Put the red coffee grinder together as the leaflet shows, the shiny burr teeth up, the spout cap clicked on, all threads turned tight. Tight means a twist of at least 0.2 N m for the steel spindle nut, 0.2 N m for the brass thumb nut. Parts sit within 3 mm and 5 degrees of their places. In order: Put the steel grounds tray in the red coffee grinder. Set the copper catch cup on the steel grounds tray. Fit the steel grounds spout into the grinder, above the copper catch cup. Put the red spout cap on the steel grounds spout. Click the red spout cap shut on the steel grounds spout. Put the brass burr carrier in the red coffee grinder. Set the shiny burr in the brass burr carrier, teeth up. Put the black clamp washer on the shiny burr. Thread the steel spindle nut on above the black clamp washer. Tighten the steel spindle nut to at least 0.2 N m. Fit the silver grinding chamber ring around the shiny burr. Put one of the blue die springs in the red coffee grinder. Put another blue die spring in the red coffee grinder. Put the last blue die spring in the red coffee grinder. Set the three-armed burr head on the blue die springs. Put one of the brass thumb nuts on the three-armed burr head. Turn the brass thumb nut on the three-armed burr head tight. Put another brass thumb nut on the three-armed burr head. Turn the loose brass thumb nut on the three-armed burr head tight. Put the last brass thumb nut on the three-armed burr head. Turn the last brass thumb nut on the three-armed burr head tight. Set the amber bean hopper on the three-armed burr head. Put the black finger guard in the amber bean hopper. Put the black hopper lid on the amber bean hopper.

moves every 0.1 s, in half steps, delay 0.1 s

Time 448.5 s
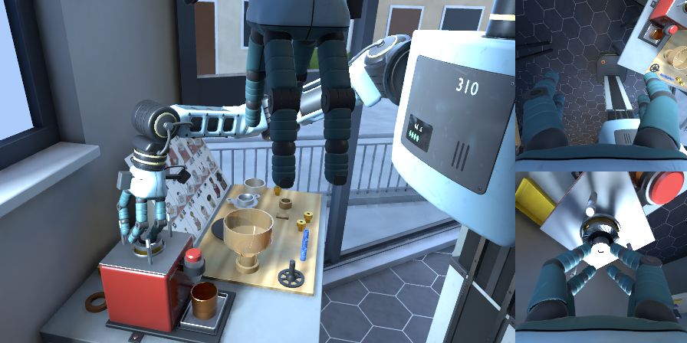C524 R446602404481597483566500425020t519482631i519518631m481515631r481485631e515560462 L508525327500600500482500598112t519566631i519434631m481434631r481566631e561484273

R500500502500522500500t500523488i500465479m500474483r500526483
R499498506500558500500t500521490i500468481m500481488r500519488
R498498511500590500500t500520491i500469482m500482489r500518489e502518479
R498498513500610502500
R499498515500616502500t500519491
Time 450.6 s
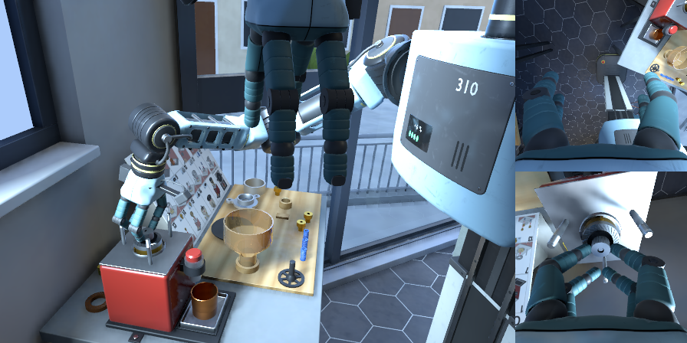C524 R445602408476597508469500405024t518480630i519520630m481509627r481491626e514564454 L508525327500600500482500598112t519566631i519434631m481434631r481566631e561484273

R511482496500466500500t500499501i500501500m500509503r500490503
R513478493500432500500m500510504r500490504
R513482491500402500500t500499501i500502501m500508503r500492503
R507492493500382500500
R502504491500378500500r500497501
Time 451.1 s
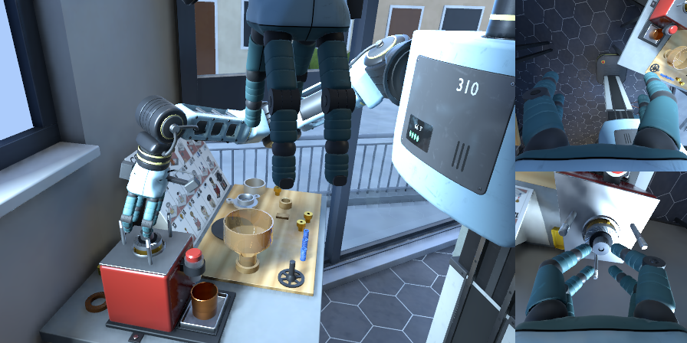C524 R447599406475597497510500401027t518479631i519521631m481520631r481480630e515563458 L508525327500600500482500598112t519566631i519434631m481434631r481566631e561484273

R496514489500398500500t500499500m500502500
R494520489500426500500t500505500i500495500m500495500r500504500
R496516491498458500500m500495500
Rt500505500i500494500r500505500
Rt500505498i500491497m500493497r500508497
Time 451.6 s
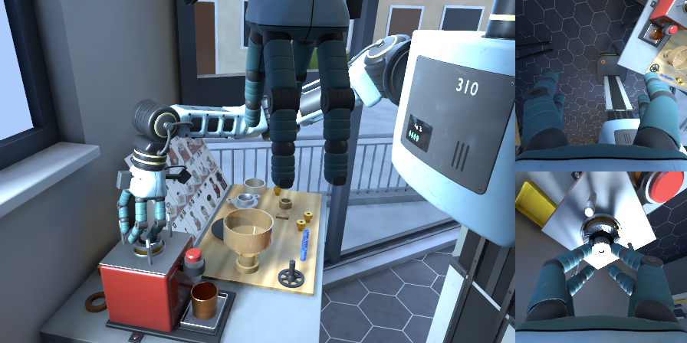C524 R446602404481597483565500424021t518482631i519519631m481517631r481482631e515560462 L508525327500600500482500598112t519566631i519434631m481434631r481566631e561484273

Rt500517493i500475488m500477489r500524489
Rt500526486i500463477m500465478r500534478
R502498502500506500500t500524487i500465478m500473483r500526483
R499498504502538500500t500523489i500466480m500479487r500521487
R498498509502574500500t500522490i500467482m500480489r500519489
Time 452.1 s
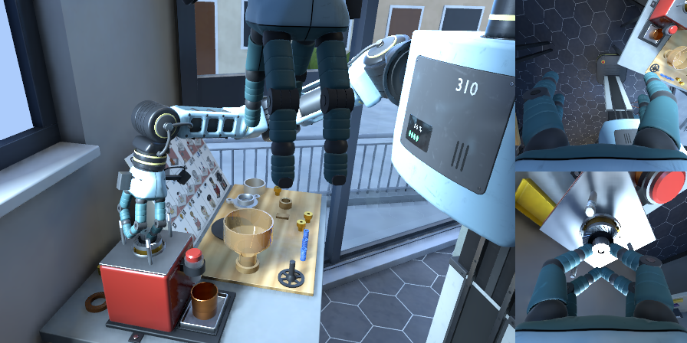C524 R446603404481597483564499423017t518484630i519517631m481505626r481495626e515560462 L508525327500600500482500598112t519566631i519434631m481434631r481566631e561484273

R498498511500602500500m500481489
R499498515500614502500t501521491i500468483m500482489r500518489
R501498514500618502500t502520491i500470484m500483490r500517490
R501498514500614502500t502520491i500471485m500484491r500516491
R508498511500582500500t502518492i500473486m500486492r500514492
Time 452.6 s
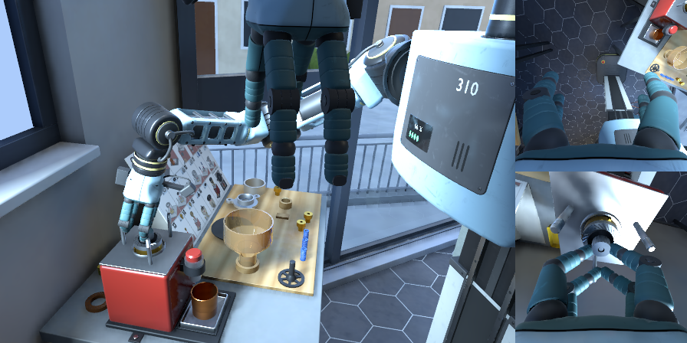C524 R444603406474597501496500400016t517484630i519516631m481505627r481495627e515563458 L508525327500600500482500598112t519566631i519434631m481434631r481566631e561484273

Rt502516493i500475488m500488493r500512493
Rt502516494i499476489m500489494r500511494
Rt501515494i499476490r500511495
Ri499476489m500490495r500510495
Rt501514494i499477489
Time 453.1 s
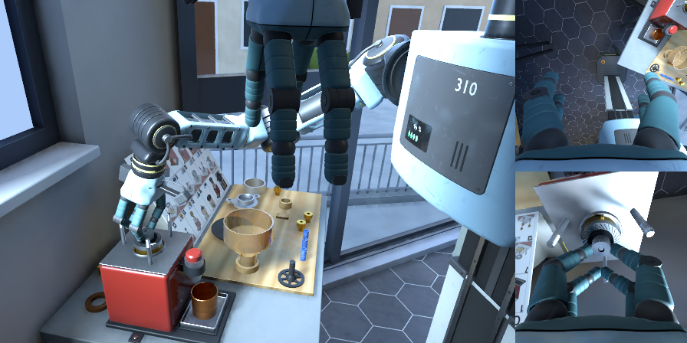C524 R445602408475596508469500405017t518484630i519517631m481505627r481494627e514564455 L508525327500600500482500598112t519566631i519434631m481434631r481566631e561484273

Rt501507498i500488496m500495498r500505498
Rt501500500i500499500m500500499r500501500
Rt500498500i500502500m500502500r500498500
Rt500496500i500504500m500504500r500496500
Rt500496500r500496500
Ri500503500m500503500
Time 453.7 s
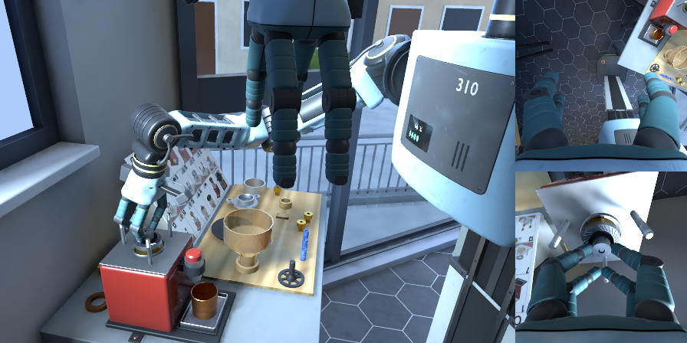C524 R445602408475597508469500405023t518481631i519520632m481508627r481492627e514564454 L508525327500600500482500598112t519566631i519434631m481434631r481566631e561484273

Rt500499500i500501500m500508502r500492502
Rm500509503r500491503
Rm500509503r500491503
Rt500499500m500506502r500494502
Rm500504501r500496501
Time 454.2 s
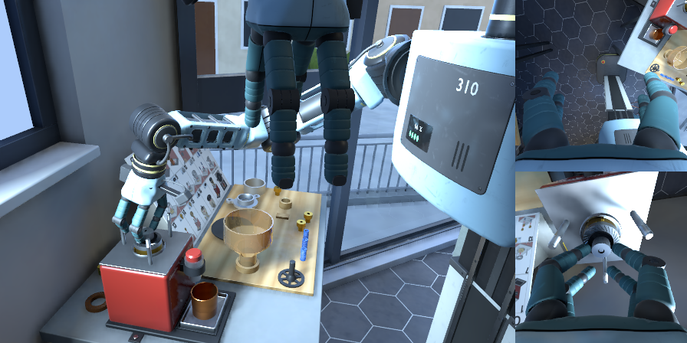C524 R445602408475597508469500405028t518479631i519523632m481517630r481482630e514564454 L508525327500600500482500598112t519566631i519434631m481434631r481566631e561484273

hold
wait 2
Rm500501500
R502484500
R502458500
R506446519t500488500i500512499m500513500r500487500
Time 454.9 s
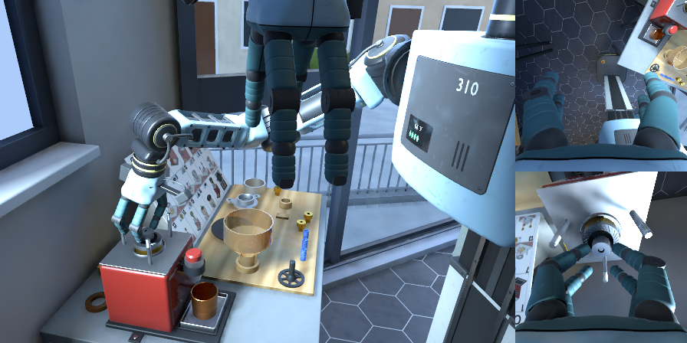C524 R445601408475597508469500405029t518478631i519523632m481522631r481479631e514564454 L508525327500600500482500598112t519566631i519434631m481434631r481566631e561484273

R513456555t500476500i500524499m500524500r500475500
R520482592t500476500i500524499m500525500r500475500
R526506619i500517500
R530520631e558504586
R531528635r500496500e564498585
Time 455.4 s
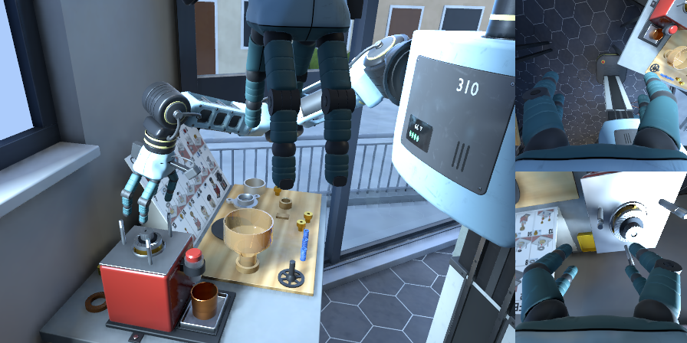C524 R448596423475597507469499405079t518452631i519547631m481547631r481453631e517562464 L508525327500600500482500598112t519566631i519434631m481434631r481566631e561484273

R532532632
R534534630
R538534629
R542534628
R548534629502508498500
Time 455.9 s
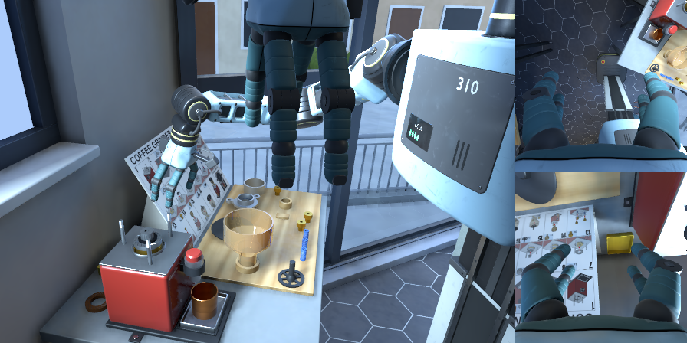C524 R454603451475597507469499405082t518451631i519549631m481549631r481451631e532560483 L508525327500600500482500598112t519566631i519434631m481434631r481566631e561483273

R551534626499518496500
R555534624498536492500
R557534621496552491500
R558534619494564489500
R562536618494570489500
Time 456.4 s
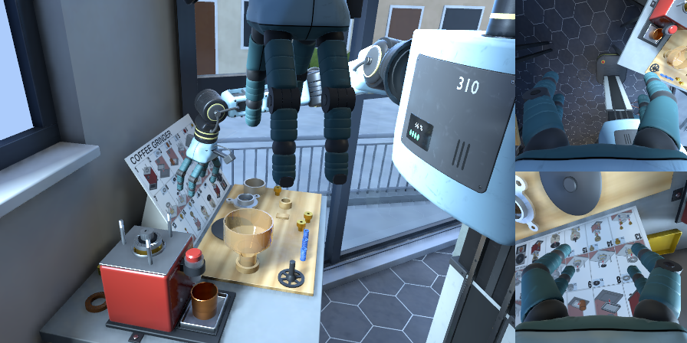C524 R465611478481598510449499414082t518451631i519549631m481549631r481451631e546549496 L508525327500600500482500598112t519566631i519434631m481434631r481566631e561483273

R566536617492572489500
R568536617492574489500
R569534615490574490500e505428515
R571534612488572492500
R571534614489572494500
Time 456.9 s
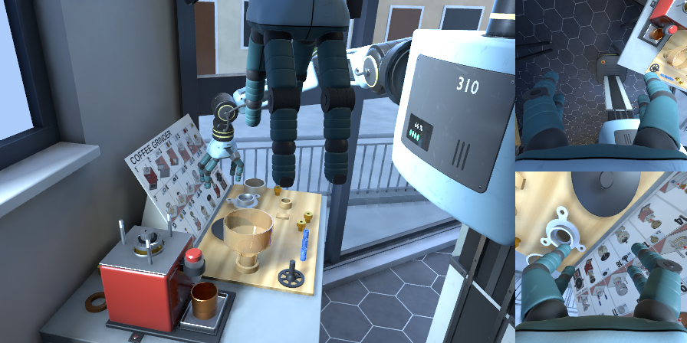C524 R478620503494599509412500452082t518451631i519549631m481549631r481451631e552536502 L508525327500600500482500598112t519566631i519434631m481434631r481566631e561483273

R571532614489572496500
R572532616487572498500
R574534616487568498500
R573536612492554500500
R572540608496532499500
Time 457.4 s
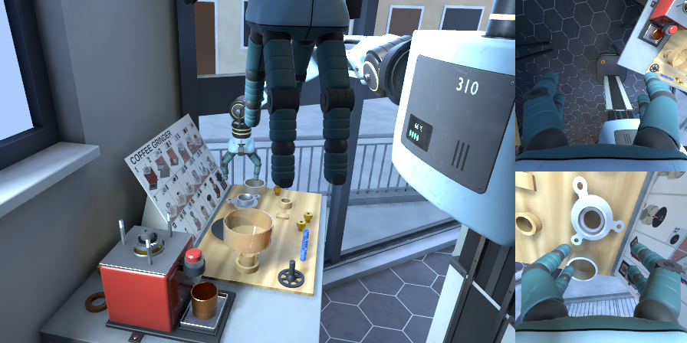C524 R492627528500600501400500502082t518451631i519549631m481549631r481451631e550527502 L508525327500600500482500598112t519566631i519434631m481434631r481566631e561484273

R561542590
R545544561
R526538529
R512524510
hold
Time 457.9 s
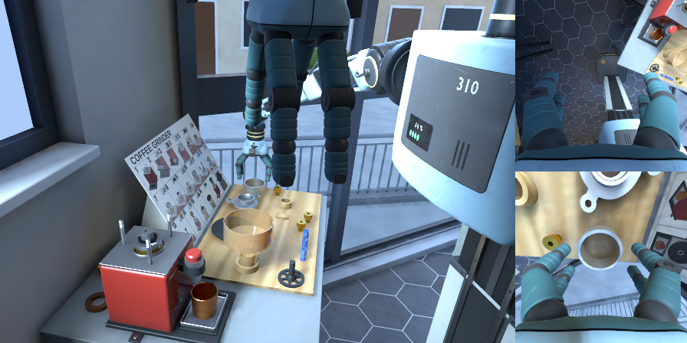C524 R502636543500600499401500512082t518451631i519549631m481549631r481451631e553543501 L508525327500600500482500598112t519566631i519434631m481434631r481566631e561484273

R504502497
hold
hold
R502512498
R502526498
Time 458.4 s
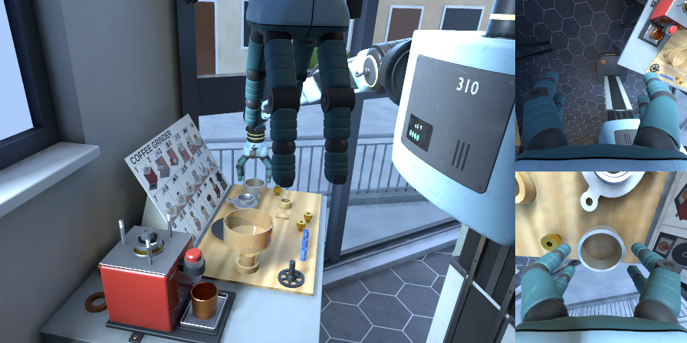C524 R502637543500600500401500511082t518451631i519549631m481549631r481451631e553544500 L508525327500600500482500598112t519566631i519434631m481434631r481566631e561484273

R501536496
R503536495
R503524495
R503512495
hold
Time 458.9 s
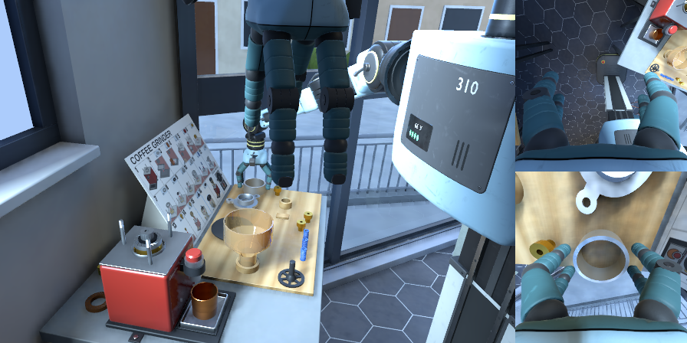C524 R502643543500600500401500511082t518451631i519549631m481549631r481451631e551551497 L508525327500600500482500598112t519566631i519434631m481434631r481566631e561484273

Rt500506500i500495500m500493500r500505500
Rt500512500i500489500m500487500r500511500
Rt500511500i500489500r500511500
Rt500505500i500496500m500495500r500504500
Rt500501500m500499500
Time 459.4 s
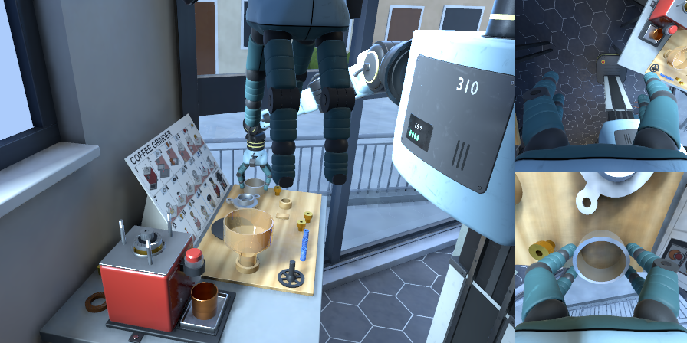C524 R502644543500600500401500511066t518459631i519541631m481542631r481458631e551551497 L508525327500600500482500598112t519566631i519434631m481434631r481566631e561484273

Rt500514499i500481498m500479498r500520498
Rt500527495i500461490m500459490r500539490
Rt500536489i500449480m500447479r500551480
R502496498
R502484500t500532491i500452482m500451481r500546483
R502474500t500529493i500456485m500454484r500542486
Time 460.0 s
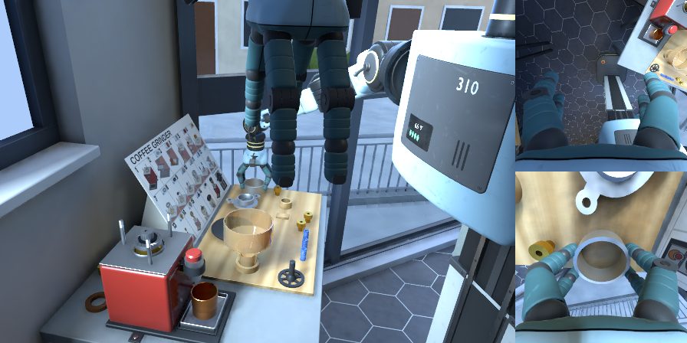C524 R502644543500600500401500511061t519462630i519539631m481540631r481462631e551551497 L508525327500600500482500598112t519566631i519434631m481434631r481566631e561484273

R504466499t500527494i500458487m500457487r500540488
R504468497t499525494i500461488m500459488r500538489
R502476498t499524495i500462489m500460489r500536490
R502486498m500461489
Ri500463490r500535490
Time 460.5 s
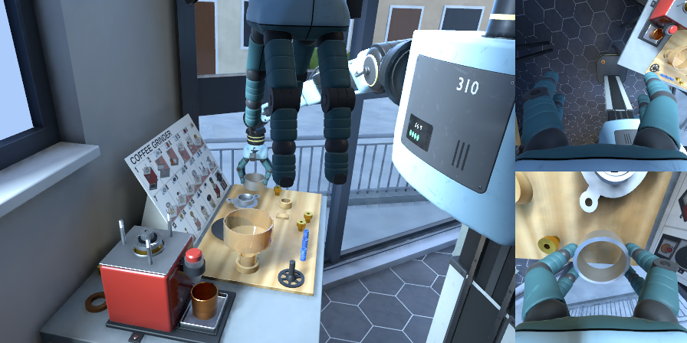C524 R502638543500600500401500511061t519462630i519539631m481540631r481462631e553546500 L508525327500600500482500598112t519566631i519434631m481434631r481566631e561484273

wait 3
R504496497
hold
Re494490501
Re488484502
Re482480503
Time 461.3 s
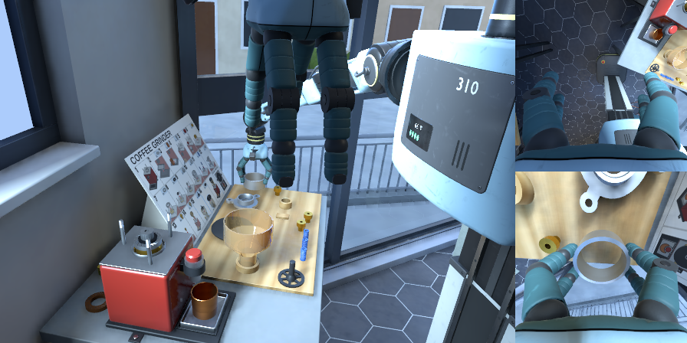C524 R502638543500600500401500511061t519462630i519539631m481540631r481462631e553545500 L508525327500600500482500598112t519566631i519434631m481434631r481566631e561484273

hold
Re486482501
hold
Re485484499
hold
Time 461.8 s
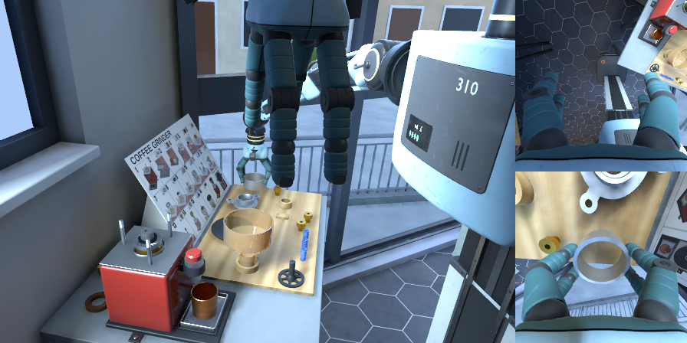C524 R502638543500600500401500511061t519462630i519539631m481540631r481462631e550541500 L508525327500600500482500598112t519566631i519434631m481434631r481566631e561484273

Re485488499
hold
R497488486500494500500
R490472459500480500500
R478454429500464500500
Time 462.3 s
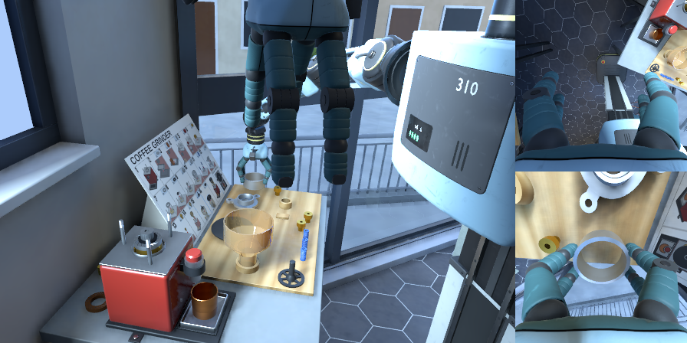C524 R502638543500600500401500510061t519462630i519539631m481540631r481462631e548538500 L508525327500600500482500598112t519566631i519434631m481434631r481566631e561484273

R467440403500450500500
R459436386498442500500
R456434378498438500500
R453436377498436500500
R453438375498436500500i501463489m501461489r501535490
